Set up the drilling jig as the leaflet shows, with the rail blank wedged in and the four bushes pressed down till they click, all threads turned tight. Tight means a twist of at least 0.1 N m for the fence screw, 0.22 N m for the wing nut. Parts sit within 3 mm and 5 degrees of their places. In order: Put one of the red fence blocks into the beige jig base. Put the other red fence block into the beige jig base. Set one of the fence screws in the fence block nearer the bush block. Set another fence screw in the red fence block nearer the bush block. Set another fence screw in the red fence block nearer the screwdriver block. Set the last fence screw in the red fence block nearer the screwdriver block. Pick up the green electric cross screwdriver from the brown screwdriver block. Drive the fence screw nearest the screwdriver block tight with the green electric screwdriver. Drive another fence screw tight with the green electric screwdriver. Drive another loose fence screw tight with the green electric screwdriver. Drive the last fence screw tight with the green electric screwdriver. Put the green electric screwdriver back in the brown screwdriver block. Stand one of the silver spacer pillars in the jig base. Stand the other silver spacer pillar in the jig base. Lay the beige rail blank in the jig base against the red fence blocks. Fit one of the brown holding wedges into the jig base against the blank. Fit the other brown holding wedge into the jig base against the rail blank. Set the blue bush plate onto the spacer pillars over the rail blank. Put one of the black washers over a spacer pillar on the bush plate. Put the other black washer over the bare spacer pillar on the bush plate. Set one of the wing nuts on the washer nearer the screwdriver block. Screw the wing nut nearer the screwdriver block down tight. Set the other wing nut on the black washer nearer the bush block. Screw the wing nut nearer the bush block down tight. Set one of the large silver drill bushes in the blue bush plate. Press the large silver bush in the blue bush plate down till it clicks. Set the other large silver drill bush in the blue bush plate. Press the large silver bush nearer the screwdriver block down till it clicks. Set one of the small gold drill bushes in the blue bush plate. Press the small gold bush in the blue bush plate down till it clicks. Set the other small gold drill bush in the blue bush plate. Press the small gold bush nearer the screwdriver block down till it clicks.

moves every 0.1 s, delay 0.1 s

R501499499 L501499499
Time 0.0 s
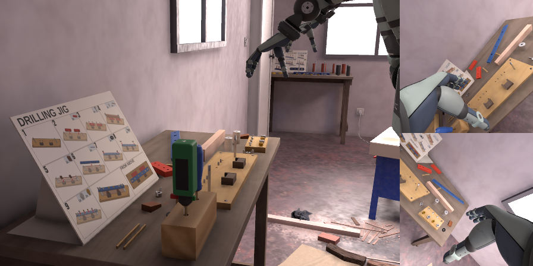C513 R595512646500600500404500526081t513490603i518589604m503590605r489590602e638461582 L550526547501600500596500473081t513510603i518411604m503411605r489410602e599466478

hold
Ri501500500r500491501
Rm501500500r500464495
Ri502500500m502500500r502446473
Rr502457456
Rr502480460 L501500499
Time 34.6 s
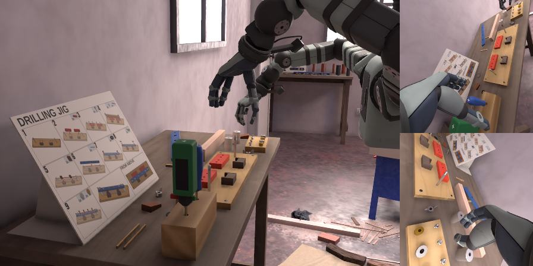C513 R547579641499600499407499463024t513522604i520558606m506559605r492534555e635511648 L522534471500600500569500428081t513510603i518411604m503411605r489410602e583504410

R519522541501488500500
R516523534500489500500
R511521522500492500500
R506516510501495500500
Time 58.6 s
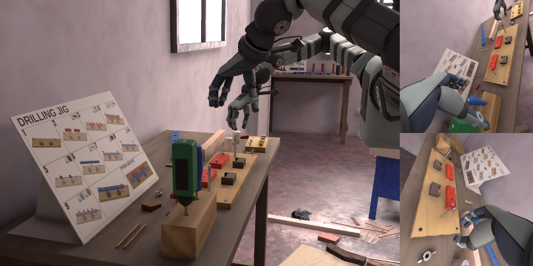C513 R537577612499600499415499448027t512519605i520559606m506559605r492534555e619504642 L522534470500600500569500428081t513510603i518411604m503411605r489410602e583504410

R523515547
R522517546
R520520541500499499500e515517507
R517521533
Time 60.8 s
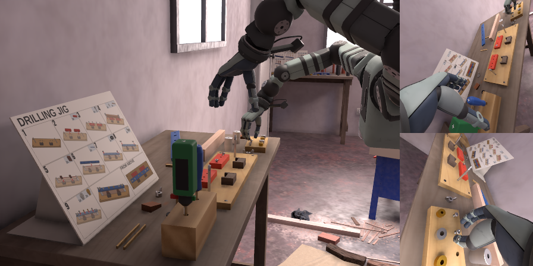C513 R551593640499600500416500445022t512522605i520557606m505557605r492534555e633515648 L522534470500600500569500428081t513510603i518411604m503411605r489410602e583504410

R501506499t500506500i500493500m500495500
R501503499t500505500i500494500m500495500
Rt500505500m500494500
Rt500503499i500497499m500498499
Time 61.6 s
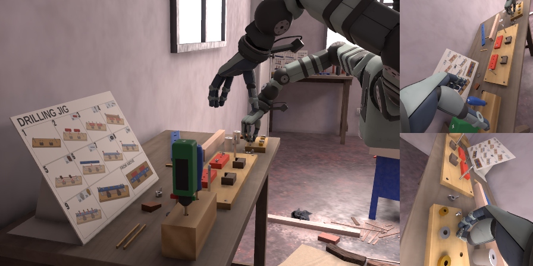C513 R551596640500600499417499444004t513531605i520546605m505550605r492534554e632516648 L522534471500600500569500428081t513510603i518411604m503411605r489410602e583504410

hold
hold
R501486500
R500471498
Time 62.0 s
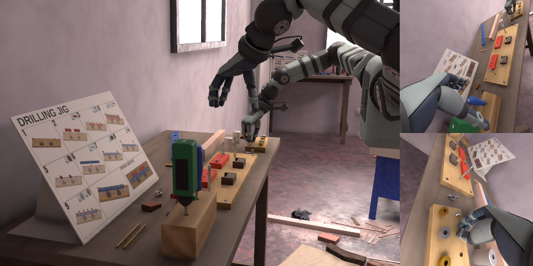C513 R551595640500600499417500445004t513530605i520545605m505549605r492534553e632516648 L522534471500600500569500428081t513510603i518411604m503411605r489410602e583504410

R496461489500499500500
R493458480501498500500
R488461469501497500500
R484468461500497500500
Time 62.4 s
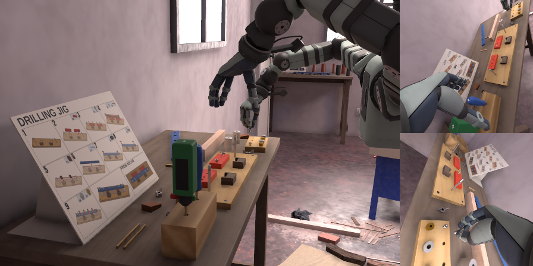C513 R548579634499600500418500443004t513530605i520545605m505549605r492534553e634511647 L522534471500600500569500428081t513510603i518411604m503411605r489410602e583504410

R482476455
R481482452500498500500
R480487451500497500500e471488488
R480490450499497500500
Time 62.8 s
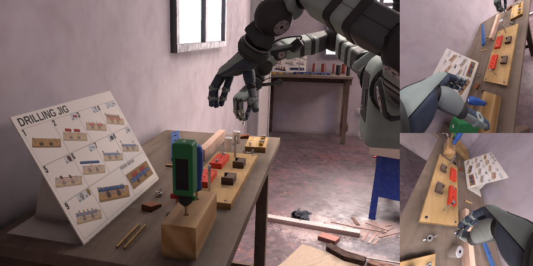C513 R540569615500600501420500440004t513530605i520545605m505549605r492534553e625502643 L522534470500600500569500428081t513510603i518411604m503411605r489410602e583504410

R480494450499498500500
R480496450500498501500
R480499450500497501500
R480501450
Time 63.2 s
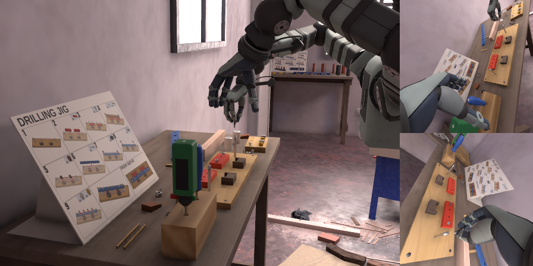C513 R531567596500600500422500438004t513530605i520545605m505549605r492534553e611497636 L522534470500600500569500428081t513510603i518411604m503411605r489410602e583504410

R480504451499498500500
R480506451499497500500
R480509452500497501500e464506470
R481512452500498501500e465510468
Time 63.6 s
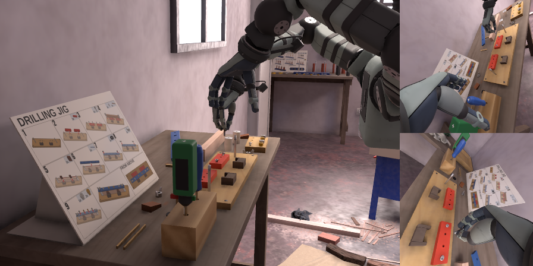C513 R520569571500600500425500434004t513530605i520545605m505549605r492534553e596495625 L522534470500600500569500428081t513510603i518411604m503411605r489410602e583504410

R481516453500498501500e467512466
R482519456500497501500e470514465
R486524464e474518469
R490527473500498500500e479521476
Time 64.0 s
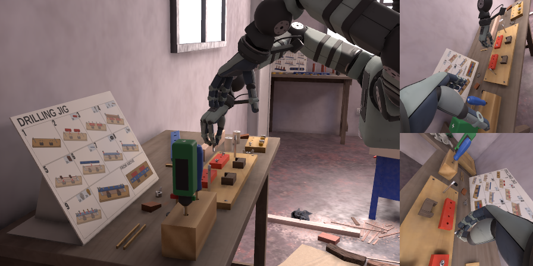C513 R511577551500600500427500431004t513531605i520545605m505549605r492534553e581500610 L522534470500600500569500428081t513510603i518411604m503411605r489410602e583504410

R494523485
R498518494
R501510500
hold
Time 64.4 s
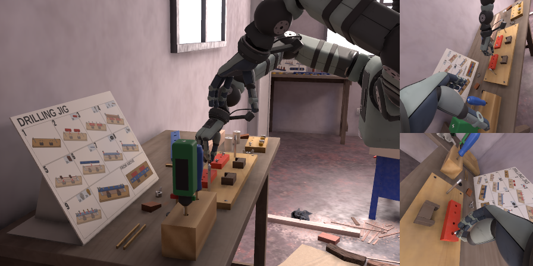C513 R509586545500600500428500430004t513531605i520545605m505549605r492534553e575507603 L522534470500600500569500428081t513510603i518411604m503411605r489410602e583504410

hold
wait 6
R502500501
hold
hold
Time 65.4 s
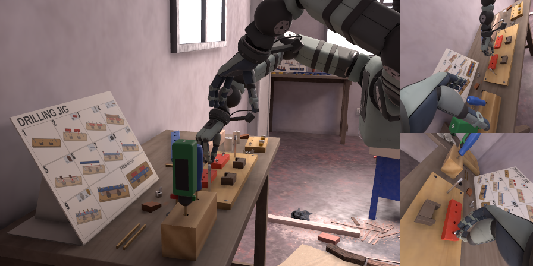C513 R509587545500600500428500430004t513531605i520545605m505549605r492534553e575507603 L522534470500600500569500428081t513510603i518411604m503411605r489410602e583504410

R501499501
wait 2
R502499500
R503499500
R503499500
R502499500
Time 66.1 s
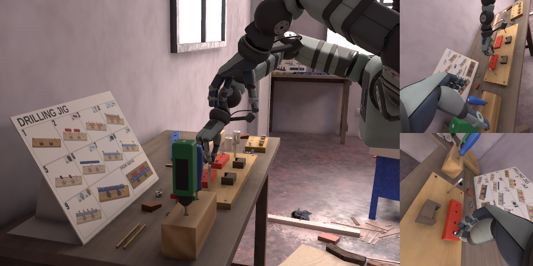C513 R509587545500600500428500430004t513531605i520545605m505549605r492534553e575507603 L522534470500600500569500428081t513510603i518411604m503411605r489410602e583504410

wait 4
R501500500
hold
hold
hold
R502499500
hold
hold
hold
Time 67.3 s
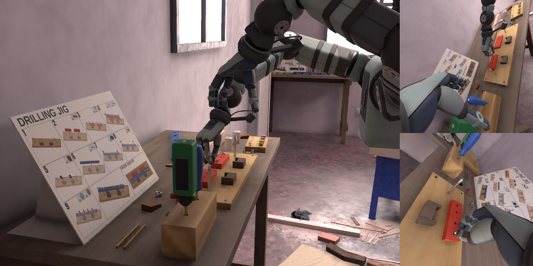C513 R509587545500600500428500430004t513531605i520545605m505549605r492534553e575507603 L522534470500600500569500428081t513510603i518411604m503411605r489410602e583504410

R501500501
hold
R501501500
R501502500
R501502501
R501502501
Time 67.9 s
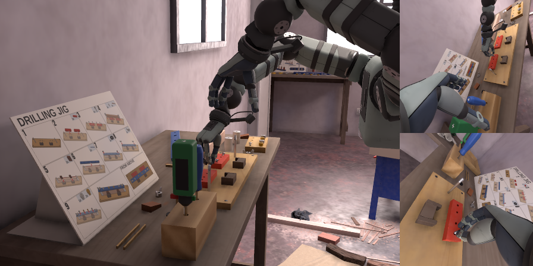C513 R509588545500600500428500430004t513531605i520545605m505549605r492534553e575508603 L522534470500600500569500428081t513510603i518411604m503411605r489410602e583504410

R501502501
R501503500
R501502500
hold
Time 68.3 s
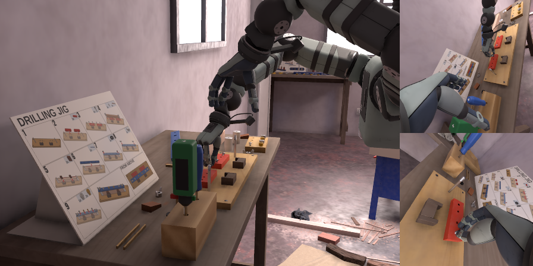C513 R509590545500600500428500430004t513531605i520545605m505549605r492534553e574509603 L522534470500600500569500428081t513510603i518411604m503411605r489410602e583504410

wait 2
R502502501t500501500m500499500
R502504501t499500500i500499500m500499500
Rt500499500i500501500m500501500
R501499501
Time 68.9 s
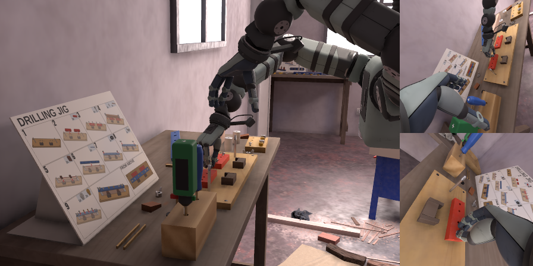C513 R509591545500600500428500430005t512530605i520545605m505549606r492534553e574509603 L522534470500600500569500428081t513510603i518411604m503411605r489410602e583504410

R501493501t500499500i500502500m500502500
R501486501t500498500i500502500m500502500
R501484500t500495500i500506500m500505500
R502487500t500493500i500509500m500506500r500500501
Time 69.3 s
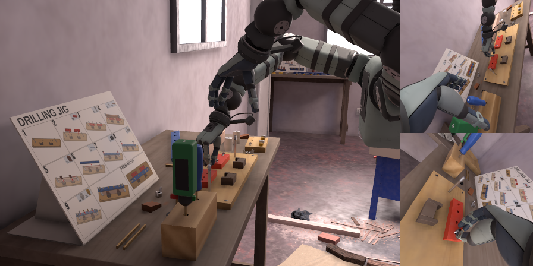C513 R509588545500600500428500430008t512529605i520547605m505551606r492534553e575508603 L522534470500600500569500428081t513510603i518411604m503411605r489410602e583504410

R501492501t500495500m500504500r500500502
hold
hold
hold
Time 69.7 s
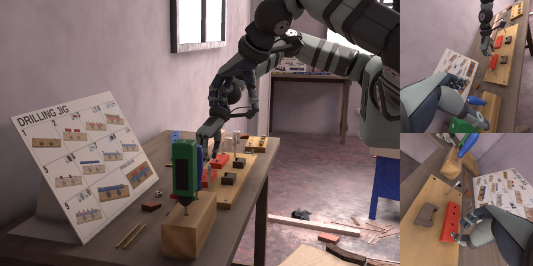C513 R509585545500600500428500430021t512523605i520555605m505556606r492534555e575506603 L522534470500600500569500428081t513510603i518411604m503411605r489410602e583504410

R506494509t500499500i500501501
R510488519500499500500t500497500i500503501m500503500
R515485531i500503500
R518486538
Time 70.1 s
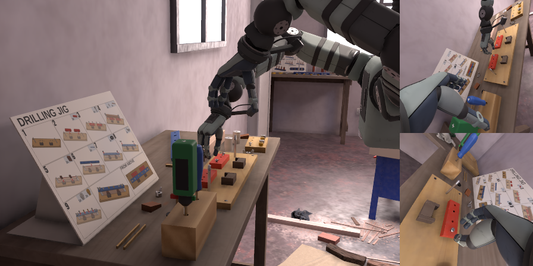C513 R511582549500600500429500430023t512522605i520557606m505557606r492534555e578504606 L522534470500600500569500428081t513510603i518411604m503411605r489410602e583504410

R520487543499499500500e525494534
R521488546e528496535
R522489547500499500500e530496532
R522490546e531497529
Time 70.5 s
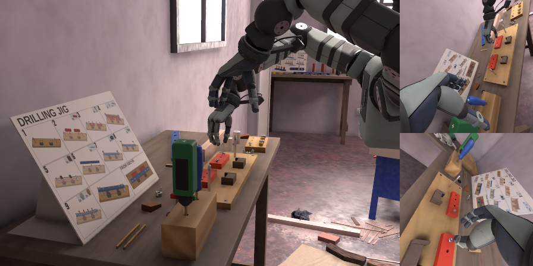C513 R519577566500600499430499429027t512520605i520559605m505559606r492534555e589500621 L522534470500600500569500428081t513510603i518411604m503411605r489410602e583504410

R522492546500499500500
R522494547500498500500
R522495547
R522497547
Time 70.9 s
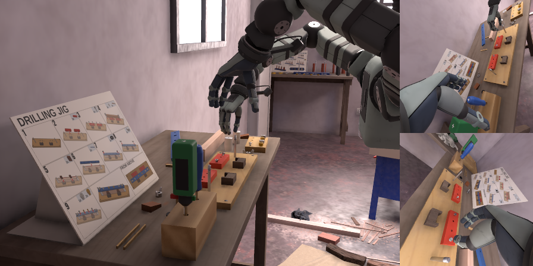C513 R528574586499600500431499428027t512520605i520559605m505559606r492534555e604499633 L522534470500600500569500428081t513510603i518411604m503411605r489410602e583504410

R521500547500499500500
R521502547
R521506547501499500500
R522510546501499499500e522512512
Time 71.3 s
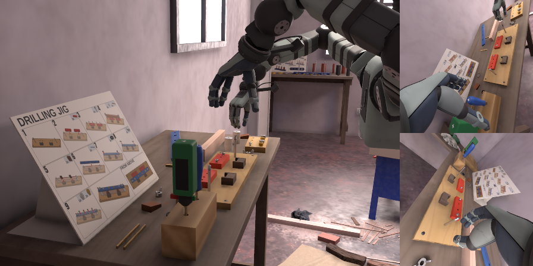C513 R538573607499600499432499427027t512520605i520559605m505559606r492534555e618501641 L522534470500600500569500428081t513510603i518411604m503411605r489410602e583504410

R520517543500499499500
R518524538500499500500
R514529529
R509530519501499500500
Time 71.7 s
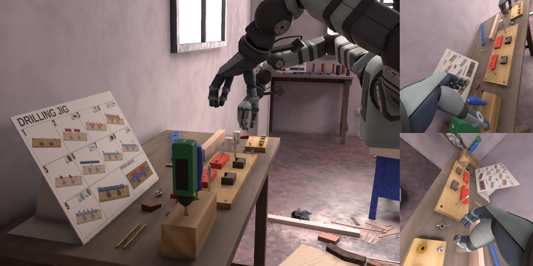C513 R546581625499600499433499426027t512520605i520559605m505559606r492534555e626507645 L522534470500600500569500428081t513510603i518411604m503411605r489410602e583504410

R505526509
R502518502500499500500
R501509499
hold
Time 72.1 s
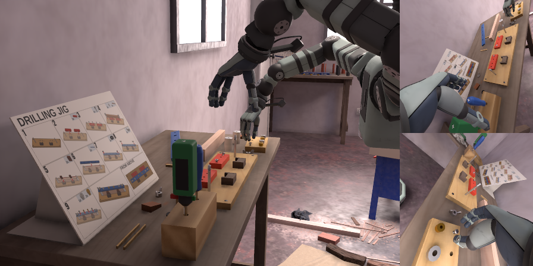C513 R549592631499600500434499425027t512520605i520559605m505559606r492534555e625511646 L522534471500600500569500428081t513510603i518411604m503411605r489410602e583504410

hold
R501499500
hold
hold
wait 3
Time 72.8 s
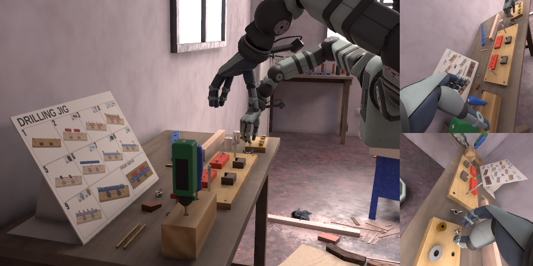C513 R549593631499600500434499425027t512520605i520559605m505559606r492534555e625511646 L522534470500600500569500428081t513510603i518411604m503411605r489410602e583504410

R501499499
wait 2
R501500499
hold
Rt501504500i500498500m500498500
R501502500t501507500i500495500m500494500
R501505500500501500500
R501506500t500506500i500495500m500494500
